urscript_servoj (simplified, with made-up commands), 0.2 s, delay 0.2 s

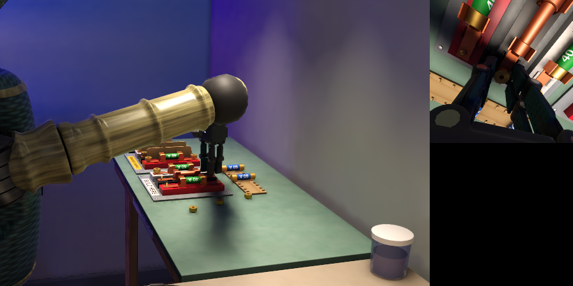R joints 104 2 75 77 -73 -80 -116, 765 230 58, 0 -1 -100, -13 99 -1, 26. Torso joints 563. Base. Camera -19 -1398 621, 42 87 -26, 90 -43 3
servoj([1.8143, 0.0374, 1.3060, 1.3407, -1.2759, -1.3917, -2.0275])
rq_move(196)
set_torso([0.563])
set_base([0.000, 0.000, 0.0000])

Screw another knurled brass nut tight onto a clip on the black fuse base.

servoj([1.7972, 0.0429, 1.3277, 1.3413, -1.2987, -1.4054, -2.3743])
